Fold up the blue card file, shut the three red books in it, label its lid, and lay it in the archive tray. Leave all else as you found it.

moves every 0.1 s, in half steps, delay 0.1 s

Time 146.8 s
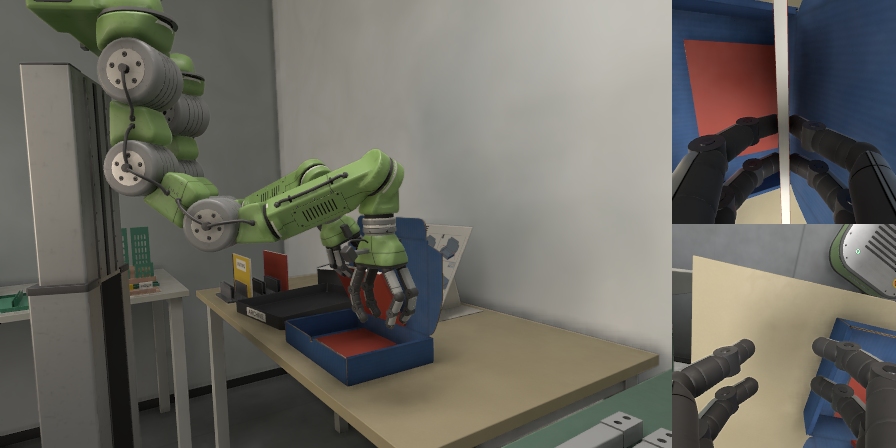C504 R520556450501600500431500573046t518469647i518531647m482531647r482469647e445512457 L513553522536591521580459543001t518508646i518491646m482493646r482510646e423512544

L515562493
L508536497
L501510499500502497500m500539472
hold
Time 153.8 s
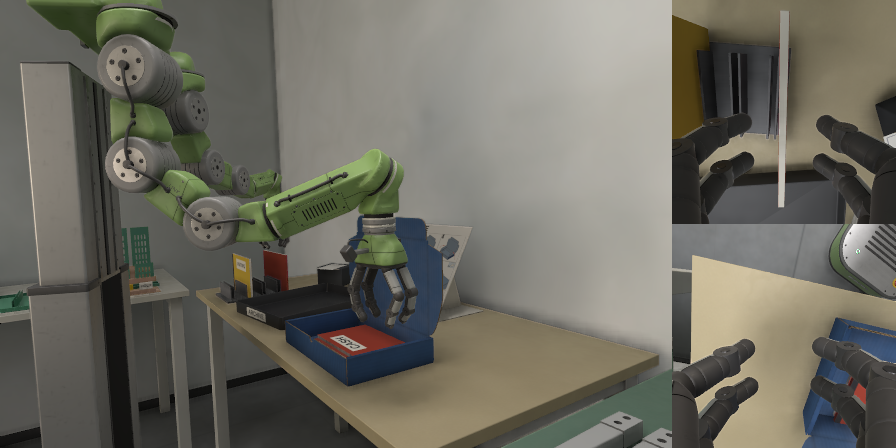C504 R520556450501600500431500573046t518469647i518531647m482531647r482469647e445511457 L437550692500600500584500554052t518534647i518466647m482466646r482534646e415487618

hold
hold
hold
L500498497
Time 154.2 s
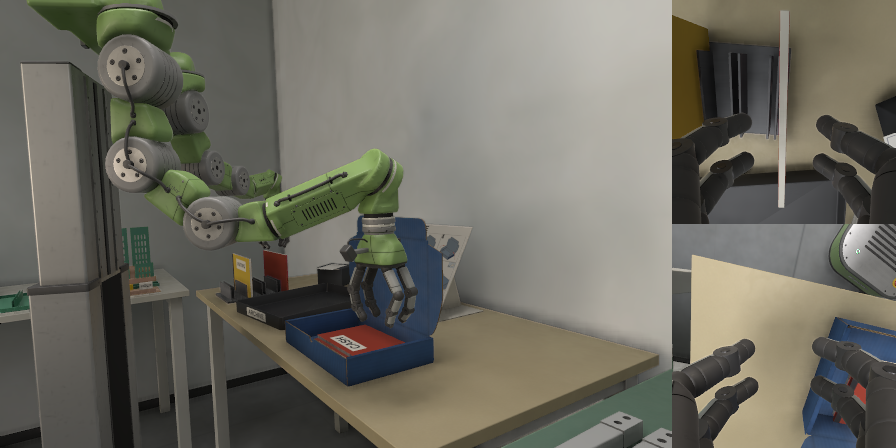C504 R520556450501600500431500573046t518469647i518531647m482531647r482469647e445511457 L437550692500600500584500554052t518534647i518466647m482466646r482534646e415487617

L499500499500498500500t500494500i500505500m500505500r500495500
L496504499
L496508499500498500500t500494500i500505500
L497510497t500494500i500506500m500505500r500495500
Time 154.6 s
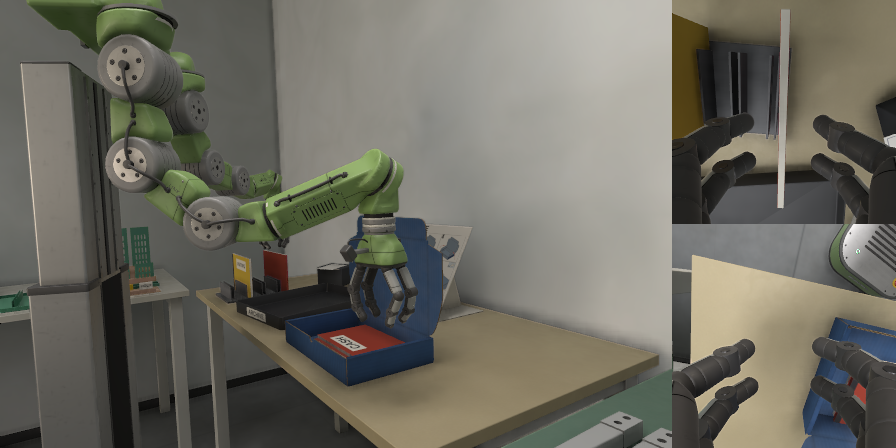C504 R520556450501600500431500573046t518469647i518531647m482531647r482469647e445511457 L436551692500600500584500554044t518529647i518469647m482470646r482530646e415488617

L499508496t500494500i500506500m500505500r500495500
L499508496t500494500i500506500m500505500r500495500
L499510499t500494500i500506500m500505500r500495500
L499510499t500494500i500506500m500505500r500495500
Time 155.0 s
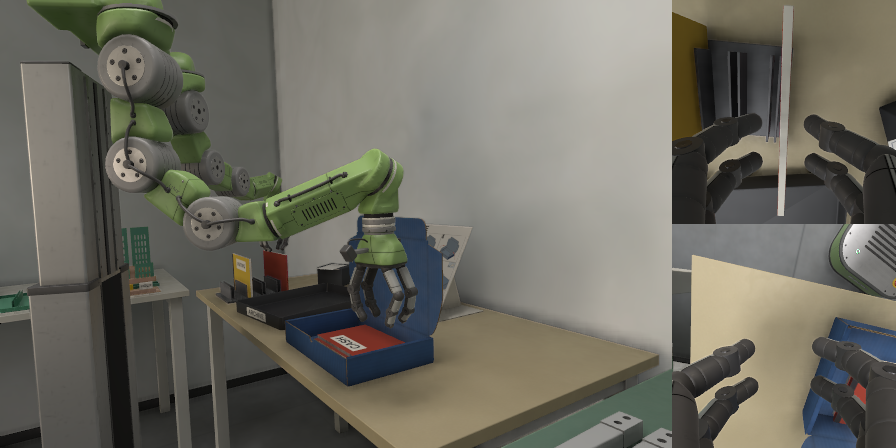C504 R520556450501600500431500573046t518469647i518531647m482531647r482469647e445511457 L436553691500600500584500555030t518522647i518476647m482475646r482525646e415488617

L497512497t500494500i500506500m500505500r500495500
L499516496t500494500i500506500m500505500r500495500
L499516499t500494500i500506500m500505500r500495500
L499516499t500494500i500506500m500505500r500495500
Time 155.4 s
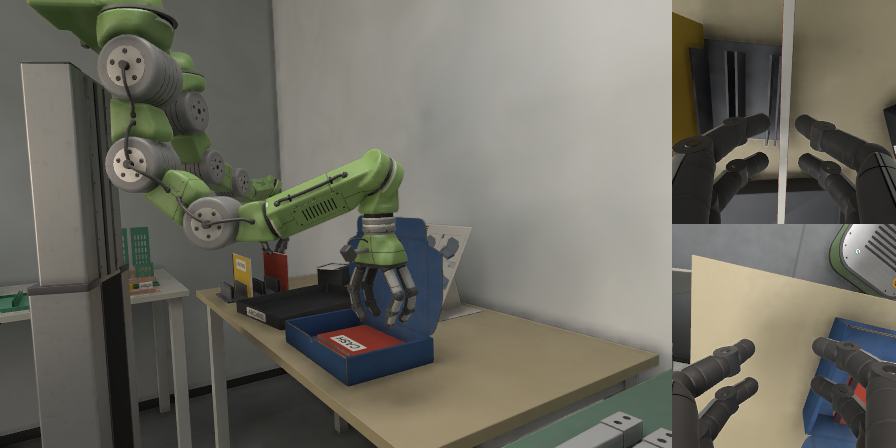C504 R520556450501600500431500573046t518469647i518531647m482531647r482469647e445511457 L436557692500600500584500555016t518514647i518482647m482481646r482520646e415489618

L499516496t500494500i500506500m500505500r500495500
L499512496t500494500i500506500m500505500r500495500
L497508497t500494499i500506499m500505500r500495500
Lt500500499i500501499m500505500r500495500
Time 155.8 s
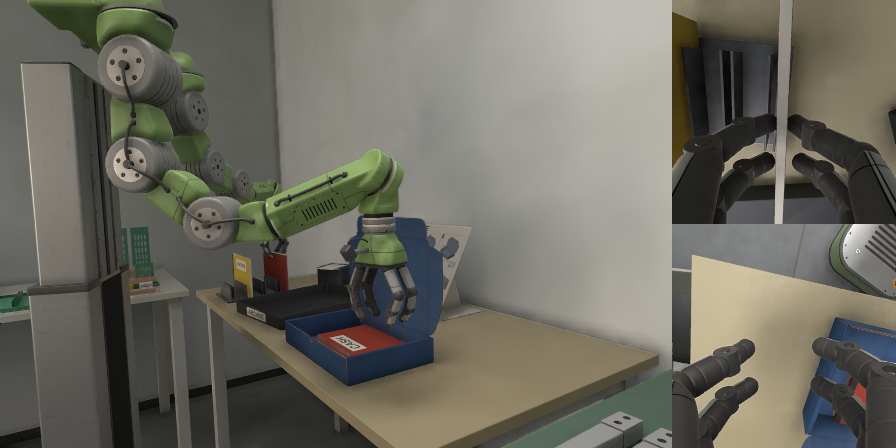C504 R520556450501600500431500573046t518469647i518531647m482531647r482469647e445511457 L436560691500600500584500555005t518508647i518487648m482486647r482514647e415490618

Lt500500499m500501500r500495500
Lr500495500
Lm500499500r500495500
Li500502499m500502499r500499499
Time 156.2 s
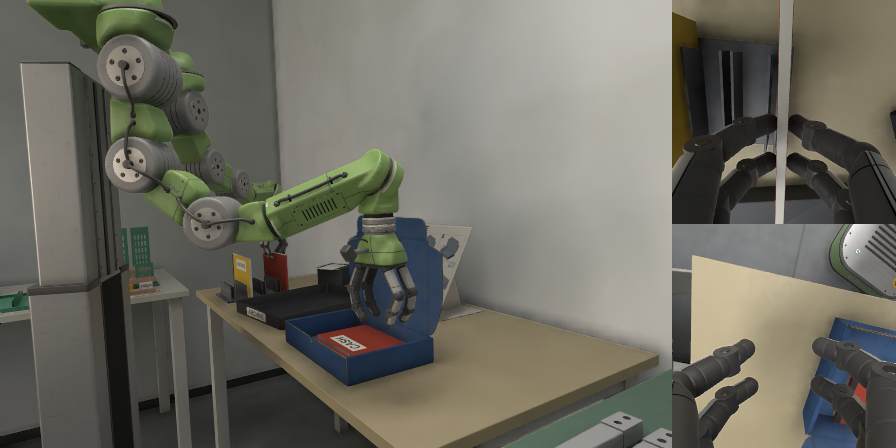C504 R520556450501600500431500573046t518469647i518531647m482531647r482469647e445511457 L436560691500600500584500555006t518509647i518487647m482487647r482509647e415490618

L499480499t500488494i500518492m500519492r500484492
L499446499t500477487i500533481m500534480r500470480
L500418497t500470480i500541471m500542470r500461470
L501410490t500471481i500539472m500540472r500461471
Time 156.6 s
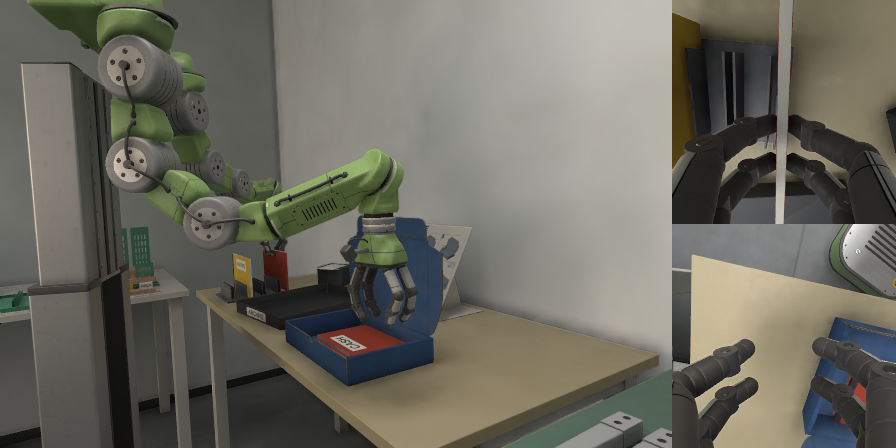C504 R520556451501600500431501573046t518469647i518531647m482531647r482469647e445511457 L436553692500600500584500555002t518508646i518490646m482490646r482507646e414488617

L514428466
L536460426501500499500t500472482m500539473r500462472
L551486396500502497500
L555494386500502497500
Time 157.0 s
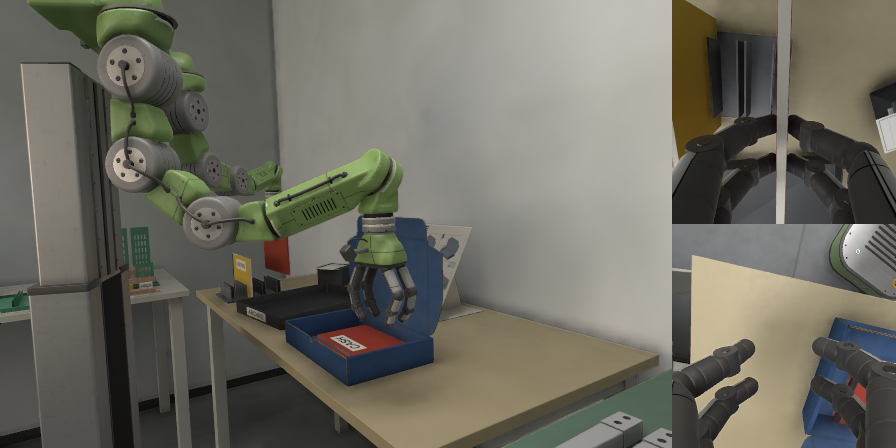C504 R520556450501600500431501573046t518469647i518531647m482531647r482469647e445511457 L442542681501600501584498555001t518507646i518490646m482490646r482507645e415491606

L556496385501502496500
L555498383501502496500
Re501502501 L554498385499504496500e495518422
L555498386499504496500e493514427
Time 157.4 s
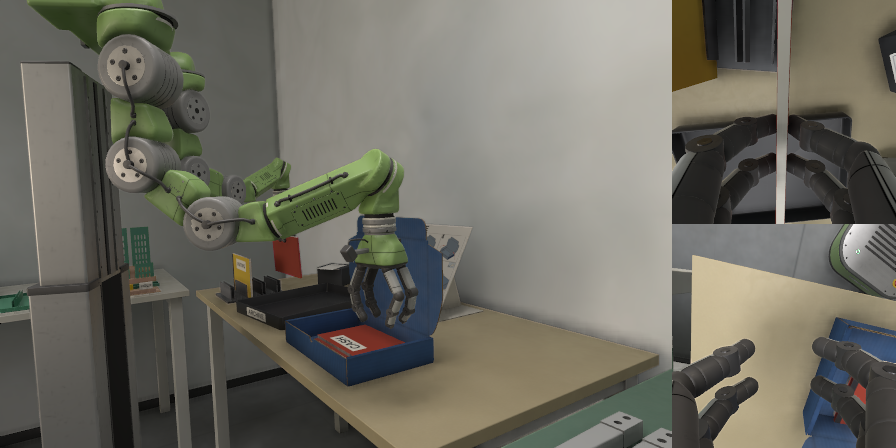C504 R520556450501600500431500573046t518469647i518531647m482531647r482469647e445512457 L454541657504600504584495553001t518507646i518490646m482490646r482507645e415497587

L556500385501502496500
L555500386501502496500
L555498386
L556498385499502496500
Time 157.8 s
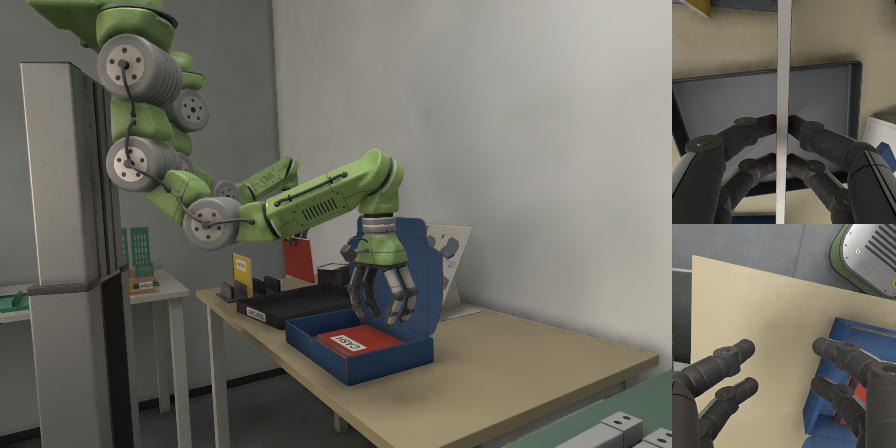C504 R520556450501600500431501573046t518469647i518531647m482531647r482469647e445512457 L466541633507600505585492552001t518507646i518490646m482490646r482507645e412501573

L554498385500504494500
L552500386501504496500
L548500385501502496500
L544500381500502494500
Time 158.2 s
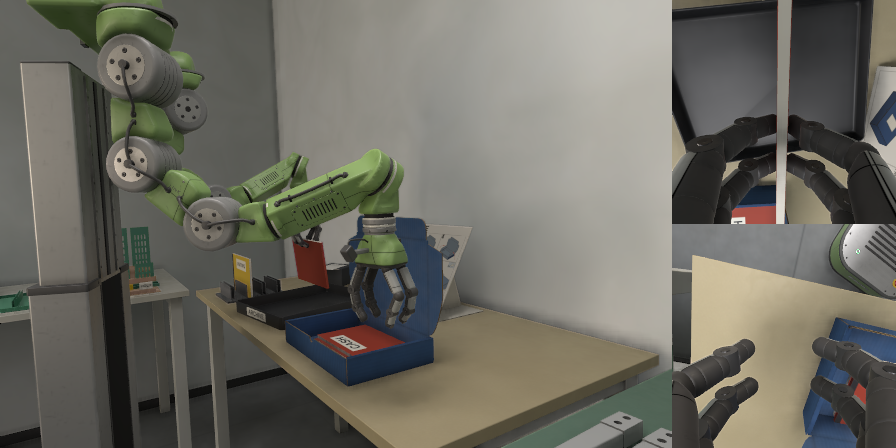C504 R520556450501600500431500573046t518469647i518531647m482531647r482469647e445512457 L478541609509599507586489550001t518507646i518490646m482490646r482507645e410504565

L534498379500502494500
L524498375500502494500
L517498374501504496500
L514498374501504496500
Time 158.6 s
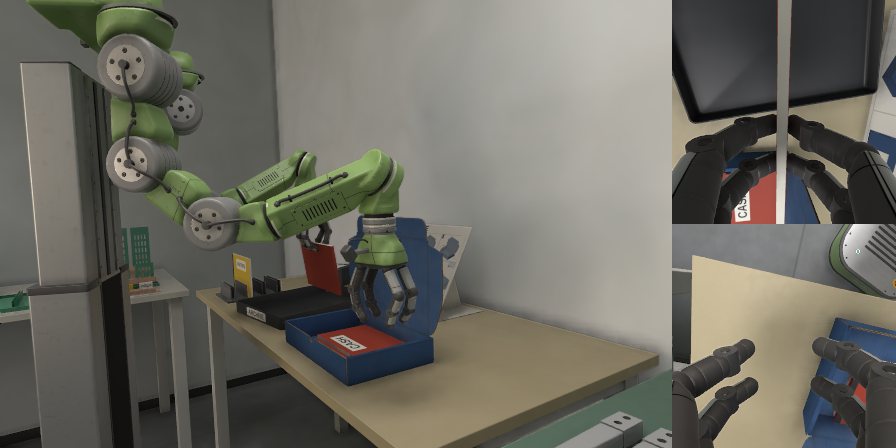C504 R520556450501600500431500573046t518469647i518531647m482531647r482469647e445512457 L485541583513599508586485548001t518507646i518490646m482490646r482507645e407507559

L520498374501502493500
L530498378501502490500
L541498383504502487500
L551498388507500484500
